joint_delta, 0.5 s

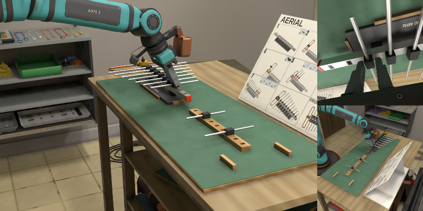R joints -12 3 102 -8 50 19, 764 123 79, 44 -2 -90, 5 100 0, 21. Base. Camera 145 -1099 502, 39 85 -35, 91 -42 -3

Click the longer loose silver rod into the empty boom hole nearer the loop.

R529489476520532457500 B500500500
